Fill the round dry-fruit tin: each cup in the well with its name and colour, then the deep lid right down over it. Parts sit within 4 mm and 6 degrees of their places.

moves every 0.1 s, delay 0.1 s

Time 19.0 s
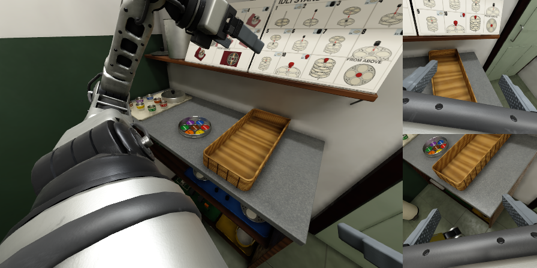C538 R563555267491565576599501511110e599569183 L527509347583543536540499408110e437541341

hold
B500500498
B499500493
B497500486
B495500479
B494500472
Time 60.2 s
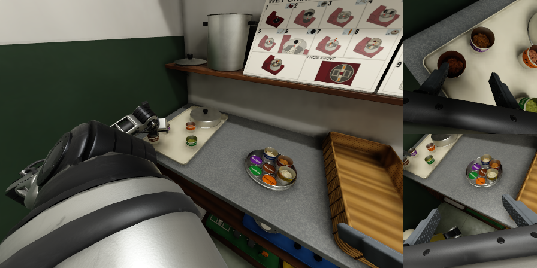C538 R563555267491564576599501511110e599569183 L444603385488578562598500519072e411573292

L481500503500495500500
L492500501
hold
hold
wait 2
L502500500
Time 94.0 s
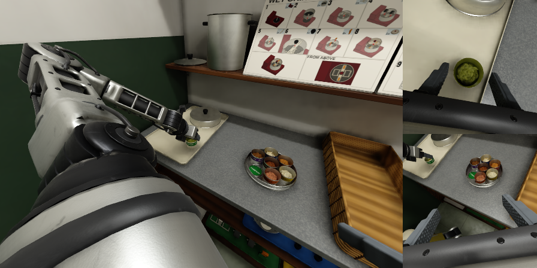C538 R563555267491565576599501511110e599569183 L489608377523579556593499462072e422520328

L500512499
L500507500
L500503500
hold
L500500500
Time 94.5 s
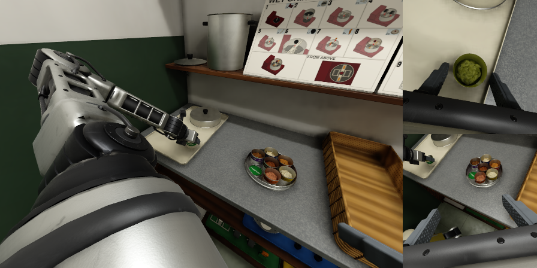C538 R563555267491565576599501511110e599569183 L489611377523579556593499462072e423522330

L500500500500500501479
hold
hold
L500500500500500500492
L500496500
L500488500
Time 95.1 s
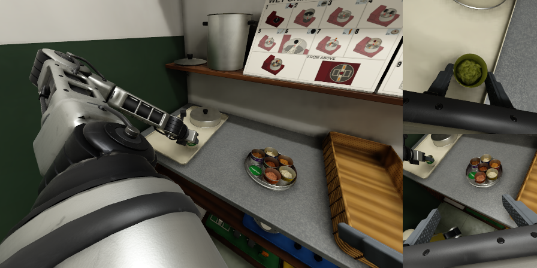C538 R563555267491565576599501511110e599569183 L489611377523579556593500462056e423521330

L503478498500502500500
L510468495500505500500
L522469489500509500500
L536479481500514500500
L543490477500517499500
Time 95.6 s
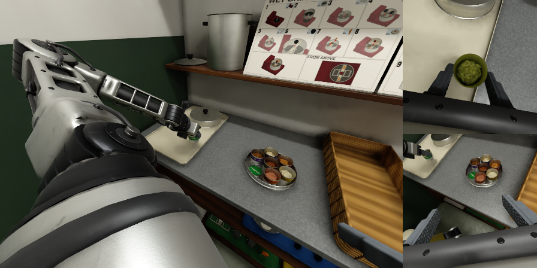C538 R563555267491565576599501511110e599569183 L496598374528579554588500453056e422517327

L544496477500518499500
L542499477500518500500
L540501478500518500500
L539501478500518499500
L538500479500518499500
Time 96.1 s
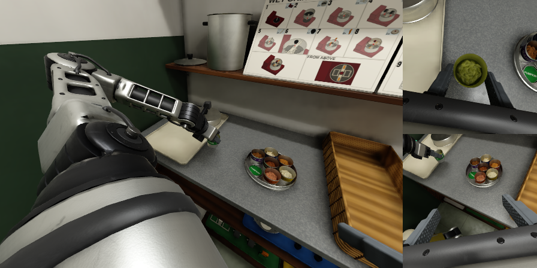C538 R563555267491565576599501511110e599569183 L518597361545579541568500427056e428526335

L538500478500518500500
L539501478500518500500
L540500478500518500500
L540500477500518500500
L541500476500518500500
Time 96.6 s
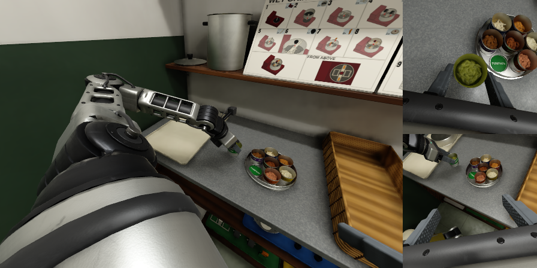C538 R563555267491565576599501511110e599569183 L542597348556580522537500407056e440541342

L541500476500517499500
L535500479500513499500
L525500485500509500500
L515500491500505500500e515506503
hold
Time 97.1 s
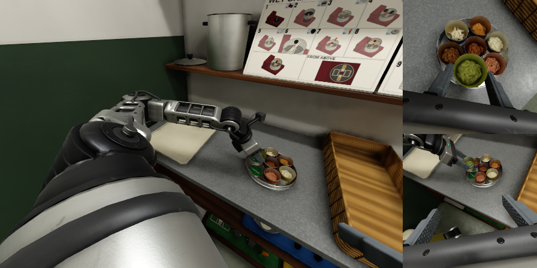C538 R563555267491565576599501511110e599569183 L557597338560579510516500401056e454551346

hold
hold
hold
L500506500
L500512500
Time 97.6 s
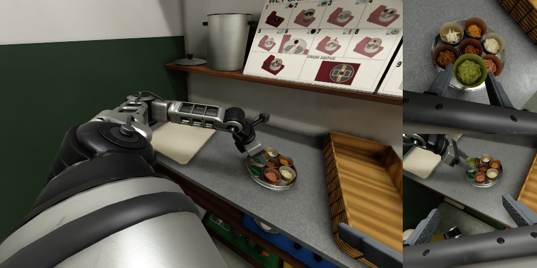C538 R563555267491565576599501511110e599569183 L558598338560579509516500401056e454551346

L500520500
L500525500
L500523500
L500517501
L500512500
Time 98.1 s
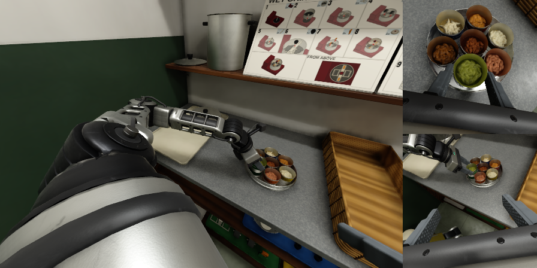C538 R563555267491565576599501511110e599569183 L558608338560579509516499401056e455555345

L500508500
L500504500
hold
hold
L500501500500500500510
L500501500500500500505
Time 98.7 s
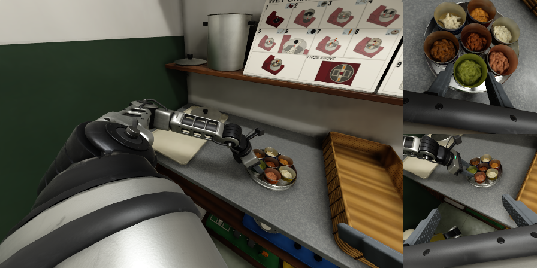C538 R563555267491565576599501511110e599569183 L558611338560579509516499401056e455556345

hold
hold
L500495500
L500488500
L497479506501499500500
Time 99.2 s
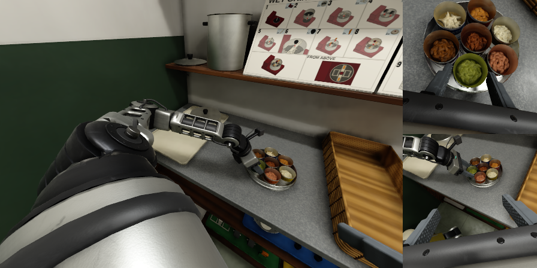C538 R563555267491565576599501511110e599569183 L558610338560579509516499401061e454555345

L493472515501496500500
L488474528501492500495
L482483541500488499500
L478492549501486499500
L477496552501485498500
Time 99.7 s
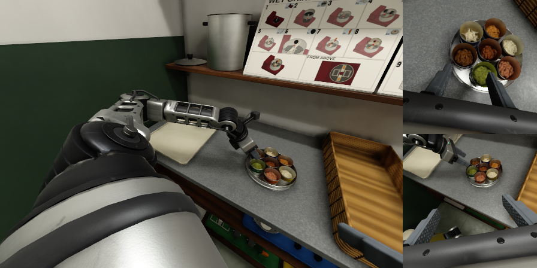C538 R563555267491564576599501511110e599569183 L552599352559578518529500404061e447547344

L478498552501485498500
L477499552502484499500
L477499551502483499500
L477499551502482499500
L476498552502482499500
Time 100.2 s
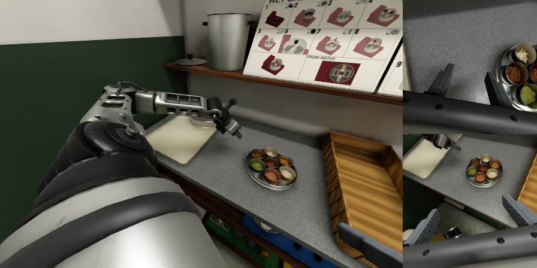C538 R563555267491565576599501511110e599569183 L538598383552576539559502419056e442542343

L476498552502482498500
L476499551502482498500
L476499550501483499500
L476499550501483499500
L476498551502483498500e511505504
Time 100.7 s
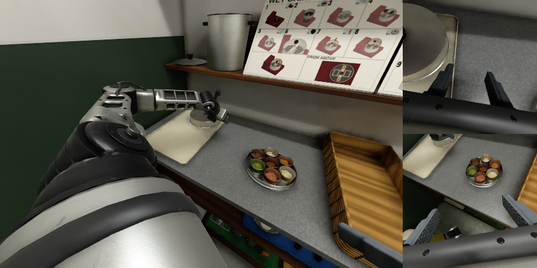C538 R563555267491565576599501511110e599569183 L527597408540574554580501440056e443544343

L476498550502484499500e513506504
L476498550502484499500e518509505
L477500548501485499500
L478499546501487499500
L482498538502491499500
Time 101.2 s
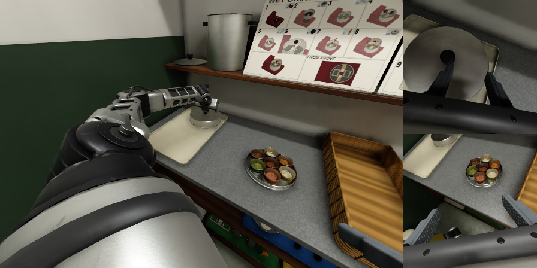C538 R563555267491565576599501511110e599569183 L513596437523572566595500468056e454549346

L488499526502494500500
L493500515501496500500
hold
L500499502
hold
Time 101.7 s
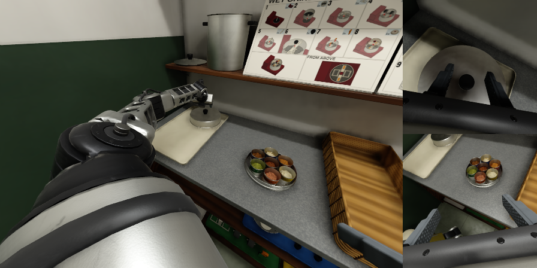C538 R563555267491565576599501511110e599569183 L509596445519571568597500474056e460550347

hold
L500507499
L499514498
L499520498
L499521498499500501500
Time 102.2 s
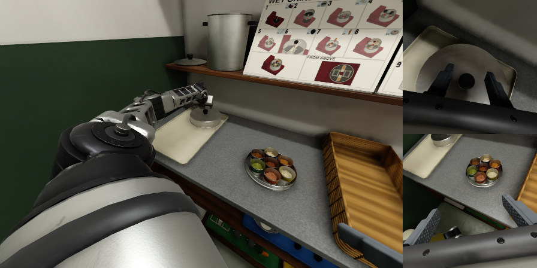C538 R563555267491565576599501511110e599569183 L509600445519571568597500474056e460552347

L500517499
L500511500
L500506500
hold
hold
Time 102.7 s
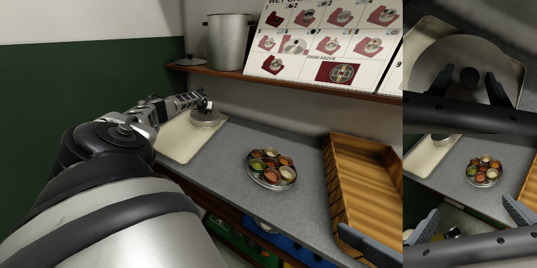C538 R563555267491565576599501511110e599569183 L509607444518571568596500474056e462554347

L500499500500500500464
hold
hold
hold
L500498500
L500491500
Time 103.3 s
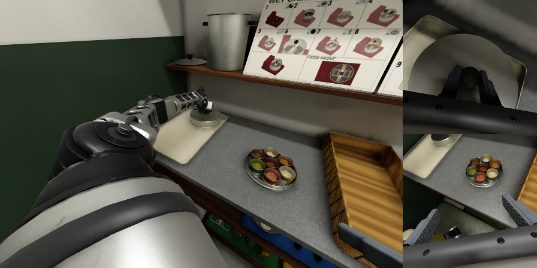C538 R563555267491565576599501511110e599569183 L509607444518571568597500474031e462554347

L502483498
L509476486500502499500
L518475472500505500500
L525480461500507500500
L530487456500509500500
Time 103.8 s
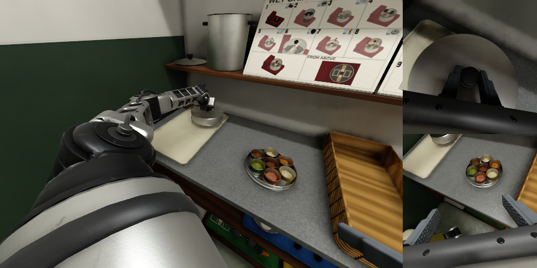C538 R563555267491565576599501511110e599569183 L514597436521571567595500469031e453549346

L532491453500510500500
L532492452500510500500
L532492452500511499500
L532493453500512499500
L533494452500512500500
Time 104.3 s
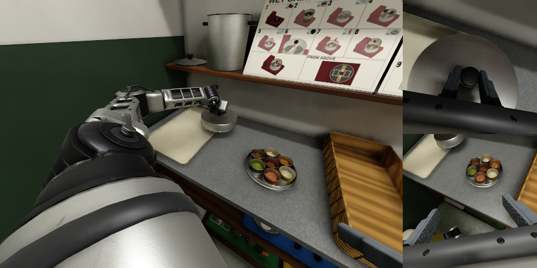C538 R563555267491565576599501511110e599569183 L531592411534571562588500452031e448546345

L533495452500512500500
L532497452500513500500e506501502
L532499451499513500500
L532500452499512500500
L532501452500512500500
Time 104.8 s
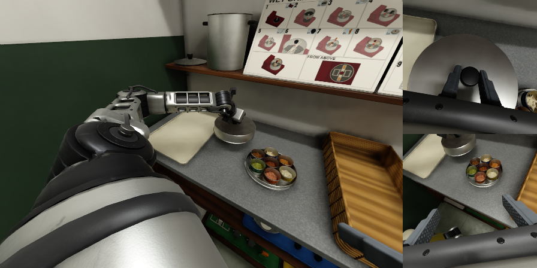C538 R563555267491565576599501511110e599569183 L548590385547571552575500433031e452548346

L532501452500512500500
L531501452500512500500
L531501452500511499500
L531501452500510499500e526511501
L529501454500509500500e529511500
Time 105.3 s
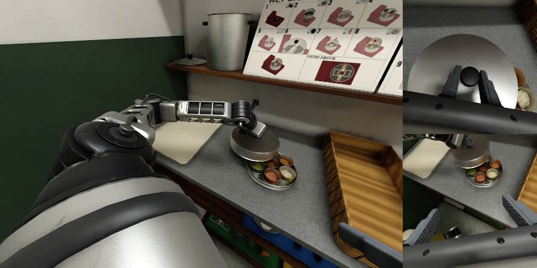C538 R563555267491565576599501511110e599569183 L567591357558571541558500418031e464556346

L527500458500508500500
L520501468500506500500
L513500479500504500500
L506500490
L502500496
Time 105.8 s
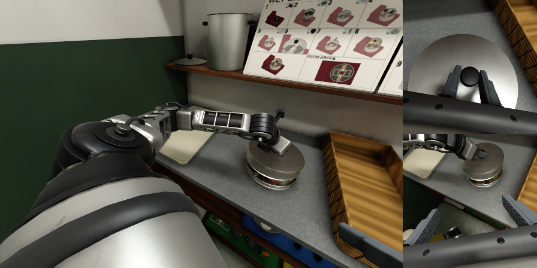C538 R563555267491565576599501511110e599569183 L576592342561571535549501413031e474560345

hold
hold
L500506501
L500514501
L500519500
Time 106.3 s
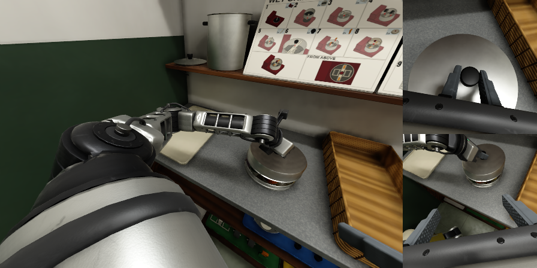C538 R563555267491565576599501511110e599569183 L576594342561571535549500413031e474561345

L500519500
L500516500
L500513500
L500511500
L500509500
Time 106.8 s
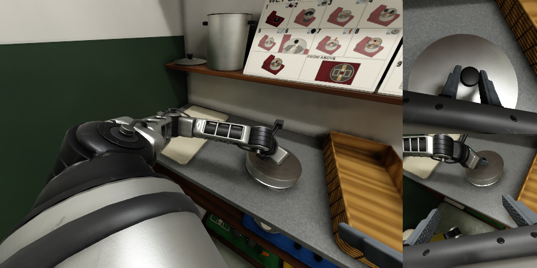C538 R563555267491565576599501511110e599569183 L576603342561571535550500413031e474565343

L500505500
hold
hold
L500502500500500500514
hold
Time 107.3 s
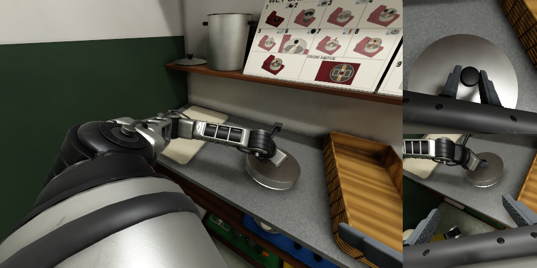C538 R563555267491565576599501511110e599569183 L576605342561571535549500413045e474565343

L500502500
hold
L500499500500500500540
L500492500500500500540
L498482499500500500535
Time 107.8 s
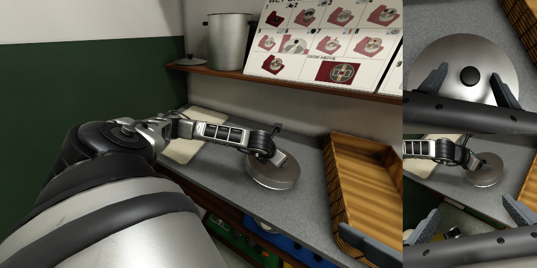C538 R563555267491565576599501511110e599569183 L576603342561571535549500413085e474565343

L492470495
L484462491e491481507
L473462485
L465468480
L462473478
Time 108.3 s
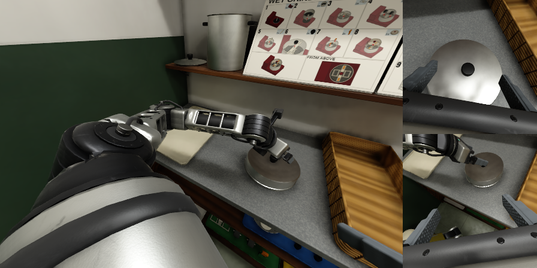C538 R563555267491565576599501511110e599569183 L563585334561571535549500413110e467557346

L464476479
L472483484
L482489490
L491495495
hold
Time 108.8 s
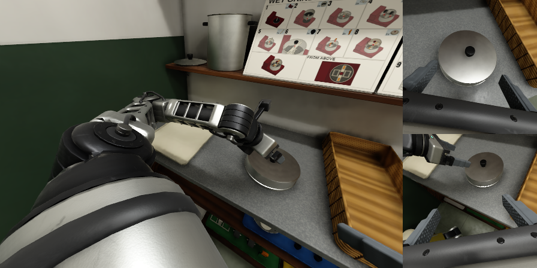C538 R563555267491565576599501511110e599569183 L552578328561571535549500413110e459551347

hold
hold
hold
hold
hold
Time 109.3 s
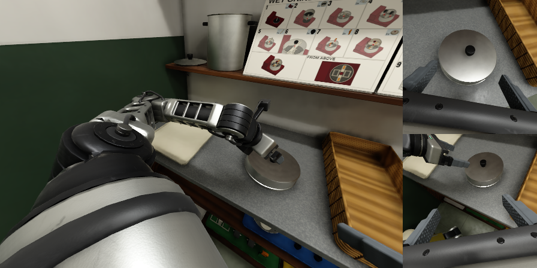C538 R563555267491565576599501511110e599569183 L552578328561571535549500413110e459551347

hold
hold
hold
hold
hold
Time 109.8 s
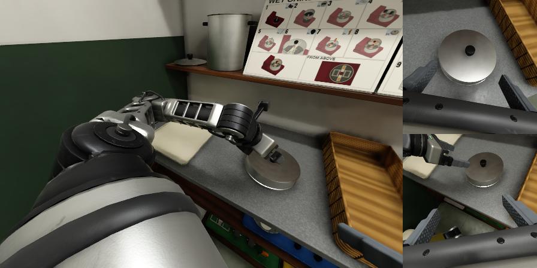C538 R563555267491565576599501511110e599569183 L552578328561571535549500413110e459551347

done
